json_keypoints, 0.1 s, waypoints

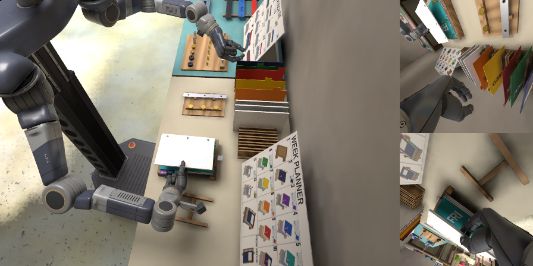R 488 -168 125, -17 99 2, -2 2 -100, 0, tips 15 36 124, 24 52 125, 6 51 125, -10 42 56, -22 42 51. L 594 306 271, 95 19 -26, -6 90 43, 11, tips 15 -34 125, 23 -60 126, 6 -60 125, -10 -40 66, -21 -39 59. Base. Camera 694 -528 956, -19 52 -84, 96 28 -5
{"right": {"points": [508.4, -286.5, 122.6, 488.3, -168.5, 135.5, 487.8, -168.1, 115.4], "thumb": [15.1, 36.4, 124.0], "index": [23.5, 51.7, 125.0], "middle": [6.1, 51.1, 125.4], "ring": [-9.8, 42.5, 56.2], "little": [-21.8, 41.7, 51.3]}, "left": {"points": [480.6, 283.4, 302.1, 593.2, 320.2, 277.5, 595.1, 292.4, 264.1], "thumb": [15.1, -33.8, 124.5], "index": [23.4, -59.8, 125.8], "middle": [6.2, -59.6, 125.1], "ring": [-9.7, -39.9, 66.2], "little": [-21.4, -39.0, 59.3]}, "base": [0.0, 0.0, 0.000]}

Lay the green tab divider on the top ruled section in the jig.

{"right": {"points": [508.3, -286.5, 123.1, 488.2, -168.5, 136.3, 487.7, -168.1, 116.3], "thumb": [15.8, 56.4, 116.1], "index": [21.4, 43.8, 121.8], "middle": [5.3, 41.4, 120.5], "ring": [-9.9, 42.3, 56.3], "little": [-21.0, 40.8, 51.9]}, "left": {"points": [480.3, 336.7, 319.8, 580.9, 372.4, 262.7, 586.1, 342.0, 261.2], "thumb": [14.9, -33.9, 124.2], "index": [23.4, -59.9, 124.8], "middle": [6.2, -59.8, 125.1], "ring": [-9.8, -40.0, 66.1], "little": [-21.0, -39.0, 59.8]}, "base": [0.0, -0.6, 0.000]}
